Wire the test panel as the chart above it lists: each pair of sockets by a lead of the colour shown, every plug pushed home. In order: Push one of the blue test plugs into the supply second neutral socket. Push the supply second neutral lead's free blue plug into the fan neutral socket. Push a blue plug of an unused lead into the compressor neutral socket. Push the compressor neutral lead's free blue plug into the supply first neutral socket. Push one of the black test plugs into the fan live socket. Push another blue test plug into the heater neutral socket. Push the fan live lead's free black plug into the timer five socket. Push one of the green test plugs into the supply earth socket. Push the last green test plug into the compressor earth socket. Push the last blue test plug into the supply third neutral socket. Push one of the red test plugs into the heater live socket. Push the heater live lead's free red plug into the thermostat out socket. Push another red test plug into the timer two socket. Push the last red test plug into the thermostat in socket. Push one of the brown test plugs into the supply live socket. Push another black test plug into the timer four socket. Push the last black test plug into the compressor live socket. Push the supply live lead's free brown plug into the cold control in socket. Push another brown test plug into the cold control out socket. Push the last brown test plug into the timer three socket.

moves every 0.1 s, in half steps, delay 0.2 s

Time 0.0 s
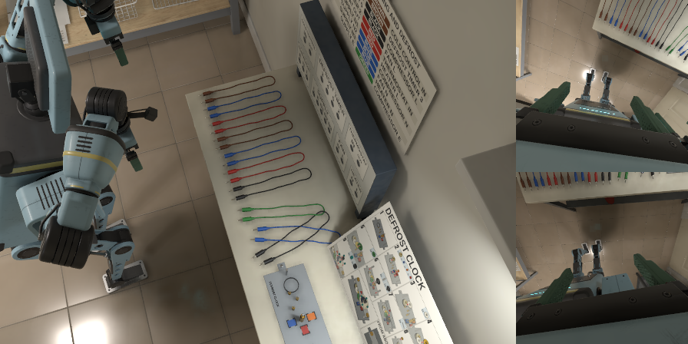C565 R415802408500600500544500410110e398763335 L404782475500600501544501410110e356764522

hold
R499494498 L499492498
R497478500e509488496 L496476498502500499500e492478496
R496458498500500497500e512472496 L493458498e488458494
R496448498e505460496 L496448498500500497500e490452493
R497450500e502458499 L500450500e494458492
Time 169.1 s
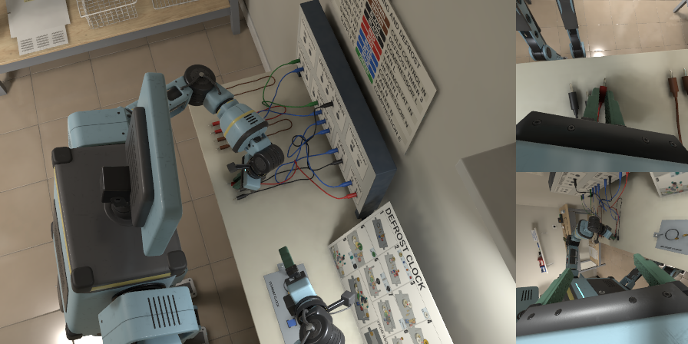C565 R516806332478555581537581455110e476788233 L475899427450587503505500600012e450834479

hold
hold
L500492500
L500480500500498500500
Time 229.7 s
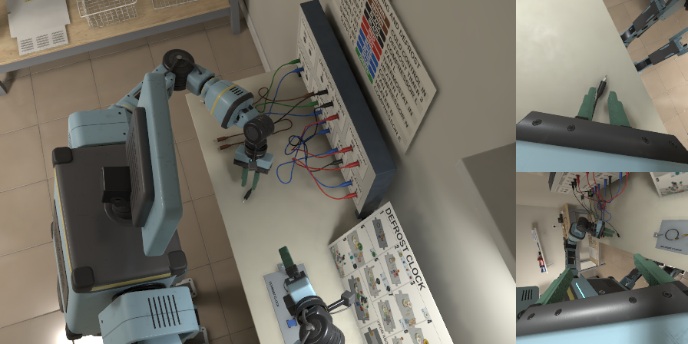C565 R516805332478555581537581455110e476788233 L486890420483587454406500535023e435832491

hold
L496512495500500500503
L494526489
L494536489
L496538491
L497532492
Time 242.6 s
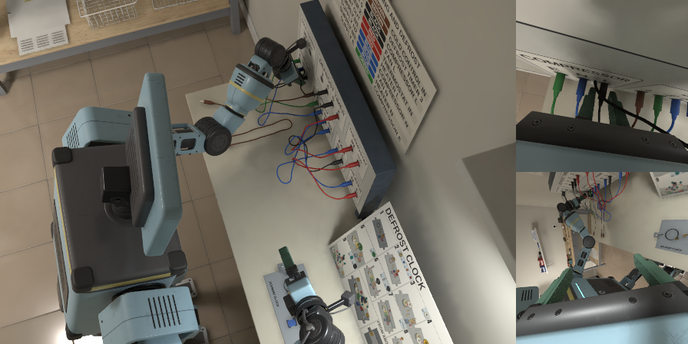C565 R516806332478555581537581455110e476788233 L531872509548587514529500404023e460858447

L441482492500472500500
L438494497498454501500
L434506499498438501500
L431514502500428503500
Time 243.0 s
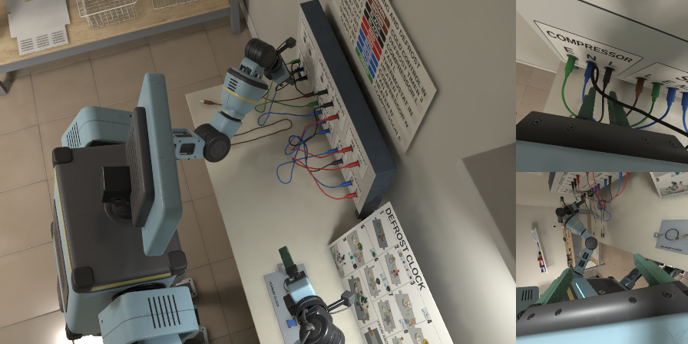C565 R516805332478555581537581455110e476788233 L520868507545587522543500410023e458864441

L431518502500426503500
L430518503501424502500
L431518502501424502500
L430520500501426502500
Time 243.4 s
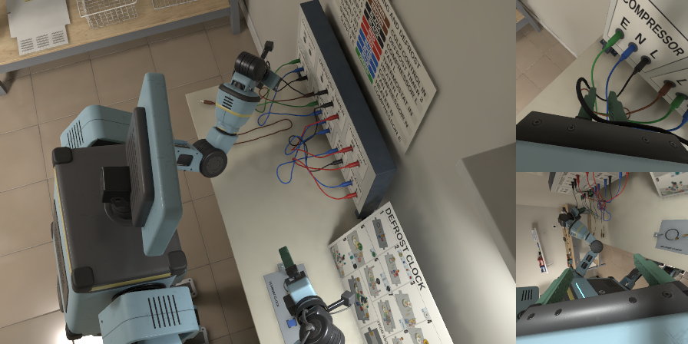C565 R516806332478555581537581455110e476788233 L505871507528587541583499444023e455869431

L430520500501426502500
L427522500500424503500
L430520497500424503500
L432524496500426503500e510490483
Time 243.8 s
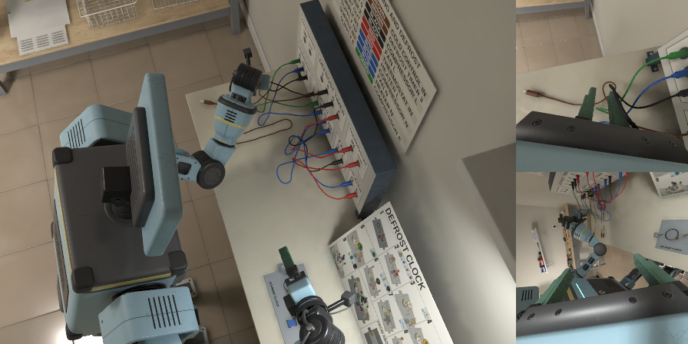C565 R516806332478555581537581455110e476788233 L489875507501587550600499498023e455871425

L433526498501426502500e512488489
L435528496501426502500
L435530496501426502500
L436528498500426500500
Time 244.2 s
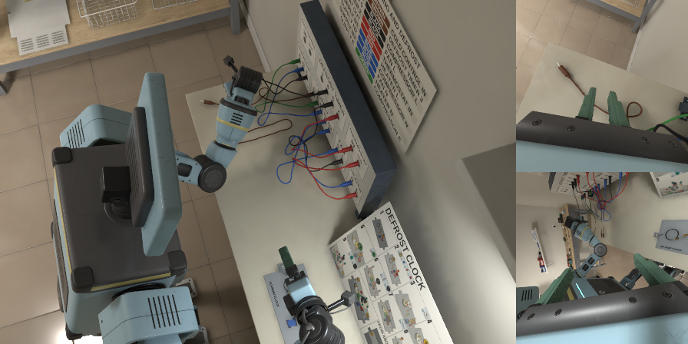C565 R516806332478555581537581455110e476788233 L474881506474586543585500553023e456869423

L438526497500428500500e510488520
L442526496501432502500e518480514
L456522495500446503500e520476507
L472514496500464500500e518478504
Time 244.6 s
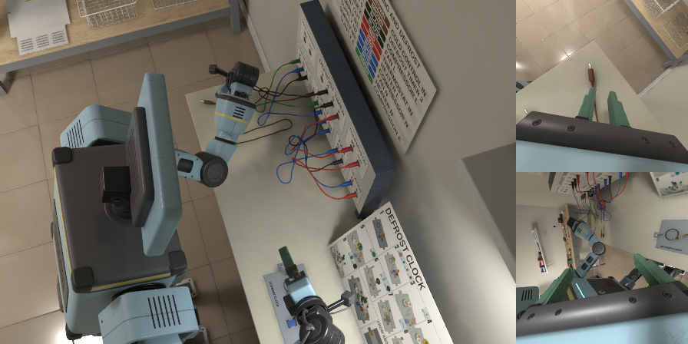C565 R516805332478555581537581455110e476788233 L460887505455586522544499590023e458867426

L486506498500482500500e511486502
Le504494499
hold
hold
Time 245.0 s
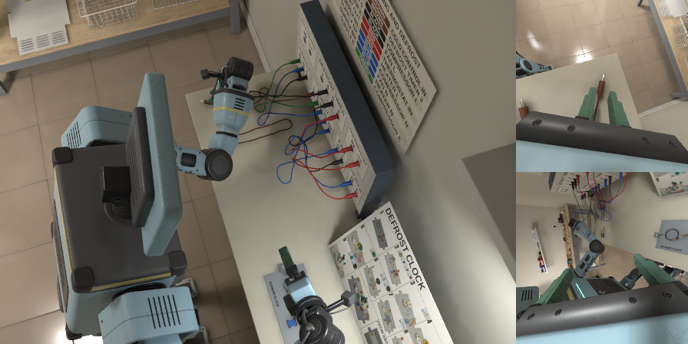C565 R516805332478555581537581455110e476788233 L454890505451586511521500598023e461864427

hold
hold
hold
hold
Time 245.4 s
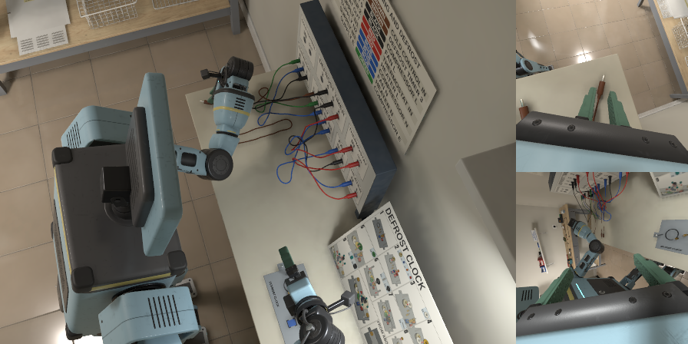C565 R516806332478555581537581455110e476788233 L454890505451586511521500598023e461864427

hold
hold
hold
hold
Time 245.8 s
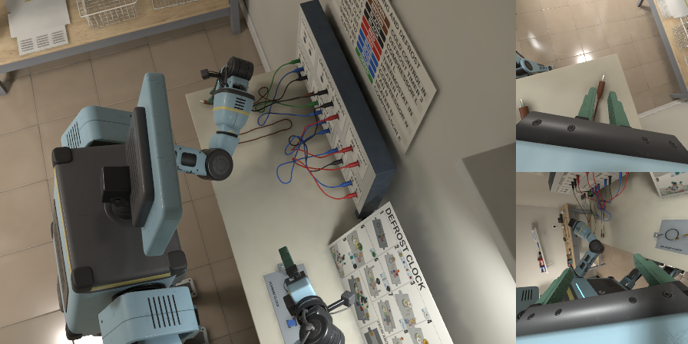C565 R516806332478555581537581455110e476788233 L454890505451586511522500598023e461864427

L496508501500502500500
L487518502500504500500
L481526504500506500500
L481532504500506500500
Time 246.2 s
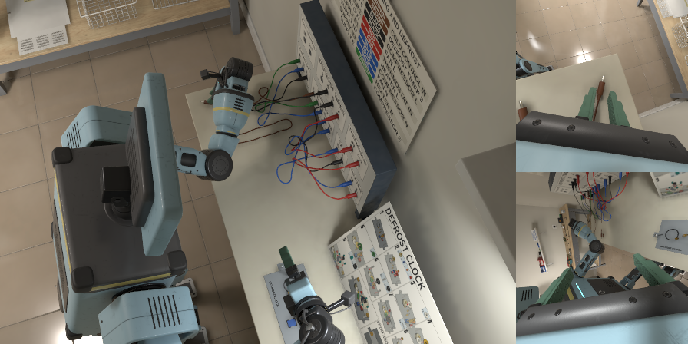C565 R516806332478555581537581455110e476788233 L453892505451586512523500597023e460865426

L485532504500504500500
L491528502
L496522501
L498516501
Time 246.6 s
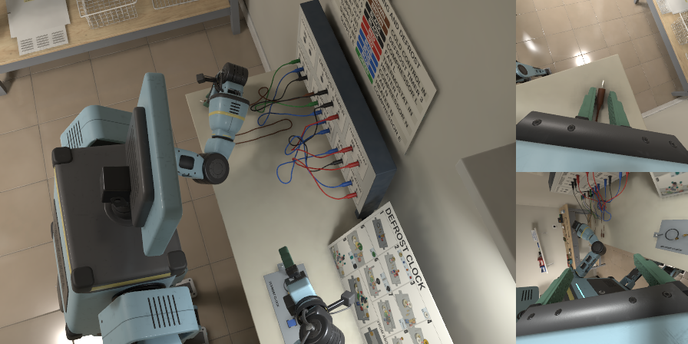C565 R516805332478555581537581455110e476788233 L450898506451586514526500597023e457868425

L498518501
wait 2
L500508500
L504498499
L509478498
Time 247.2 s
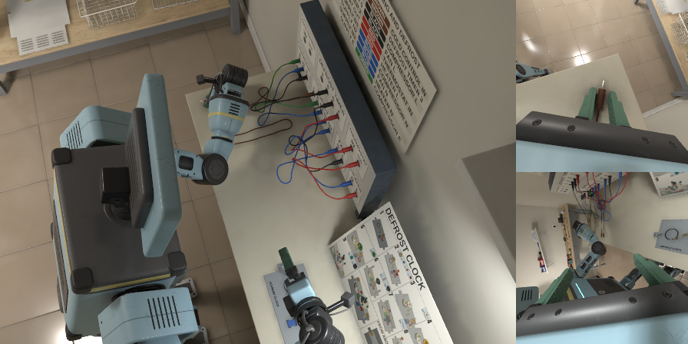C565 R516806332478555581537581455110e476788233 L450898506451586514526499597023e457868425

L512460496
L512462496
L509474498
L503486500
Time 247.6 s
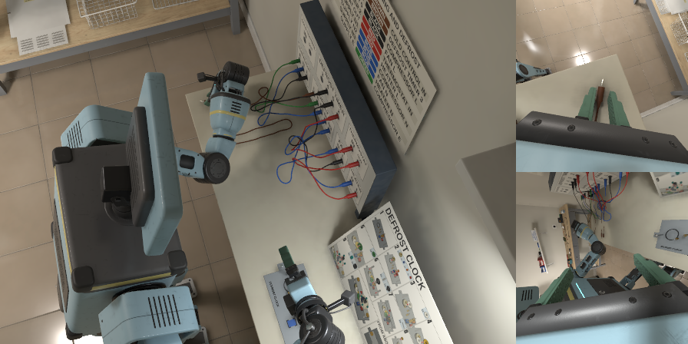C565 R516805332478555581537581455110e476788233 L452893505451586514526500597023e459866426

hold
hold
hold
hold
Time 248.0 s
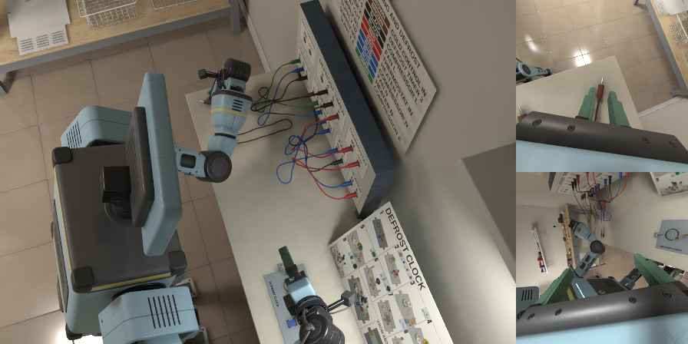C565 R516805332478555581537581455110e476788233 L452890505451586513526500597023e460865426

L498512501
L498522501
L498530501500498500500
L498532501
L498526501
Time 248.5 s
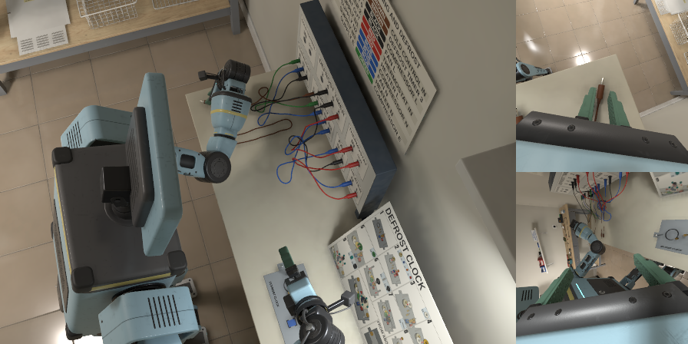C565 R516805332478555581537581455110e476788233 L452894505451586513525500597023e459866426

L498518501
L500510500
hold
hold
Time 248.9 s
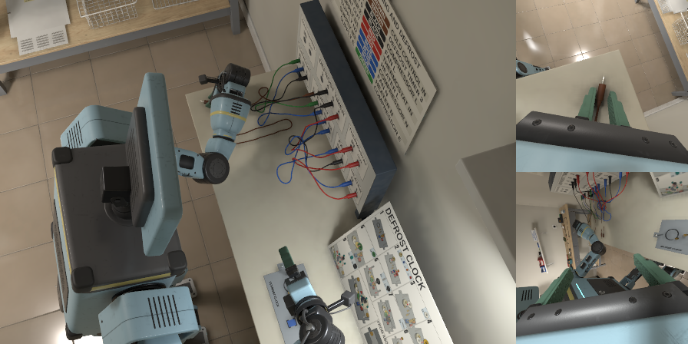C565 R516805332478555581537581455110e476788233 L452898506451586513525499597023e458867426

L500504500500500500477
hold
L500502500
hold
hold
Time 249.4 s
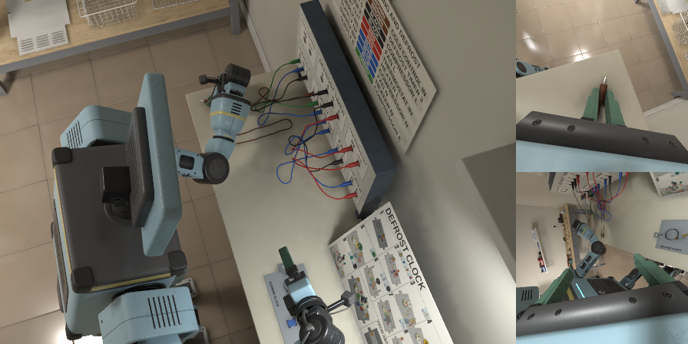C565 R516806332478555581537581455110e476788233 L452898506451586513525499597012e458867426

hold
L499492498
L498480501
L497460510
L496444521500502500500
L501434532500512500500e520470527
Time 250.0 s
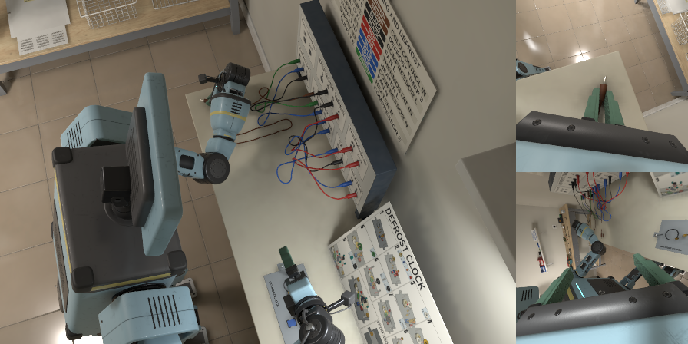C565 R516805332478555581537581455110e476788233 L452895506451586513525499597011e459866427

L512432536500524500500e530458517
L534434529500542500500e528464501
L554438522500560500500e519478488
L562440516500570500500
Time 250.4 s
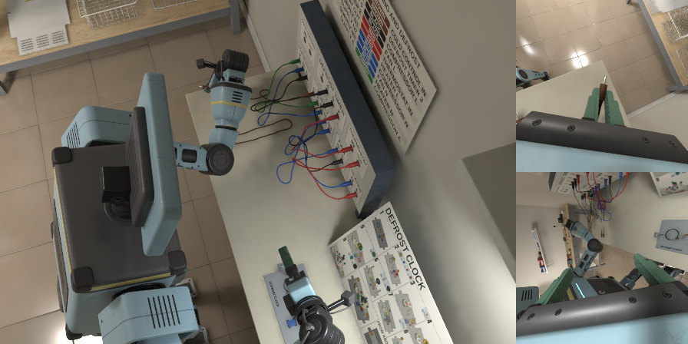C565 R516806332478555581537581455110e476788233 L453880513454586519538499593011e464859430

L567440512502572499500
L568442511502572499500e505492494
L571442512500574500500
L570442513500574500500
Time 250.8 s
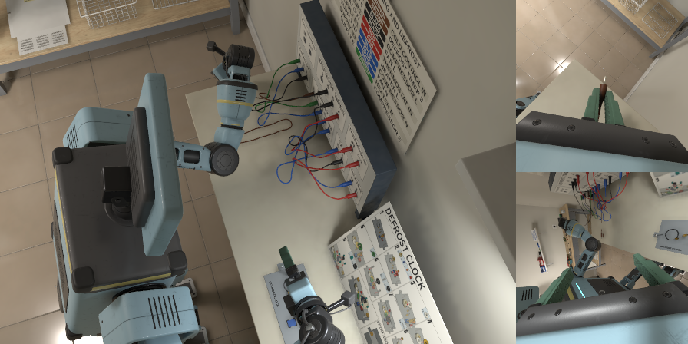C565 R516805332478555581537581455110e476788233 L467867516470586541579499561011e466856428

L570442510502574499500
L569448506502574499500
L570452503502572499500
L569456498500572497500
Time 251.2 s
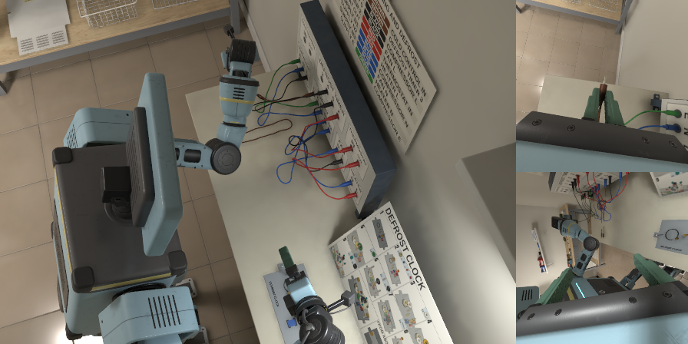C565 R516805332478555581537581455110e476788233 L483854518496586551600500509011e469851429

L568460497499574498500e515460516
L568460497500574500500e514458522
L566460495502574499500e511460532
L565462496500574497500
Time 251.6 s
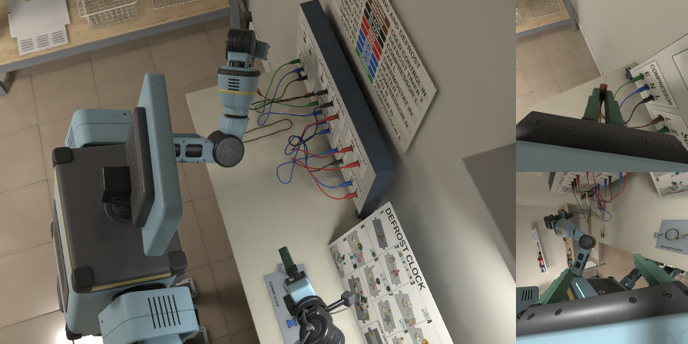C565 R516805332478555581537581455110e476788233 L498844518524586546589500454011e472843434

L564460495500572497500
L561466494500566497500
L555478496500558497500
L542498499500540497500
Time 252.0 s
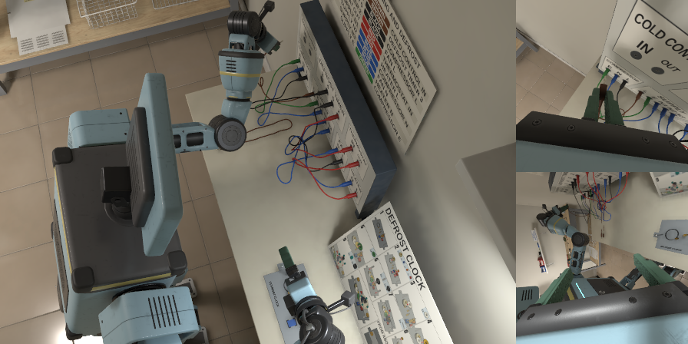C565 R516805332478555581537581455110e476788233 L512836518545585527552500414011e473833443

L530514500499520498500
L518520501500508500500
L510516503
hold
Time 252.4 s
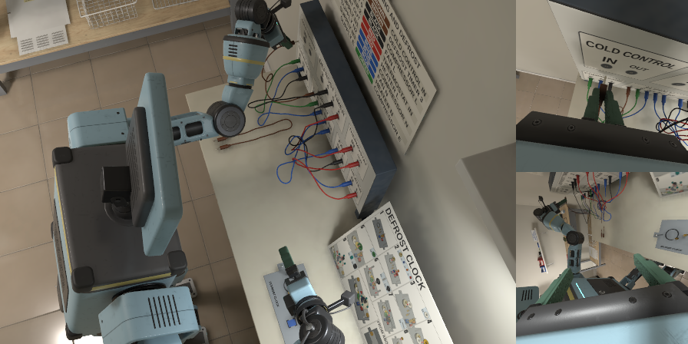C565 R516806332478555581537581455110e476788233 L521836518551585514528499404011e472831448

hold
hold
hold
hold
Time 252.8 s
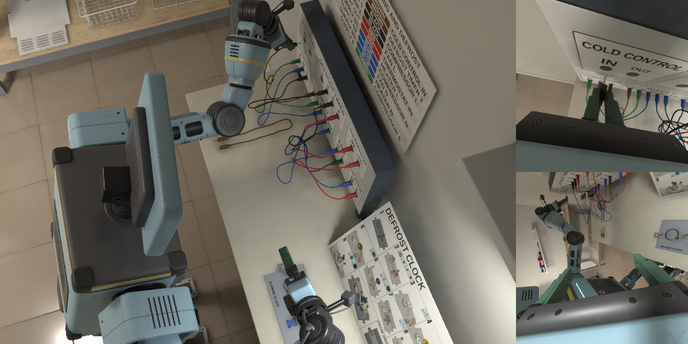C565 R516805332478555581537581455110e476788233 L522838518551585514528500404011e472831448

L501500502
L505496504
L506494505
L506494505
L509496506
L511496504
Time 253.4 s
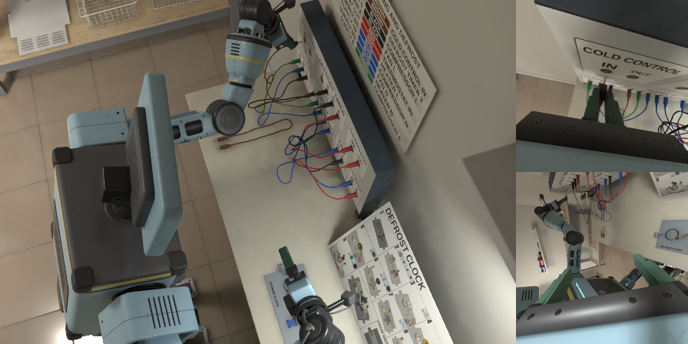C565 R516805332478555581537581455110e476788233 L523837519550585514528500404011e472830449

L511498502
L511500502
L511500502
L511500502
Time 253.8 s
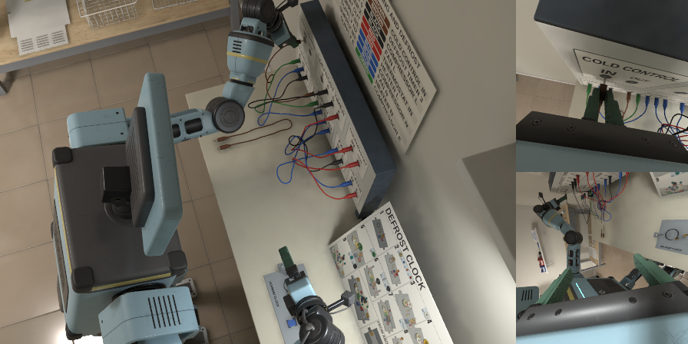C565 R516805332478555581537581455110e476788233 L525837520550585515528500404011e472828450

L514500502
L516500505
L518500504
L518502504
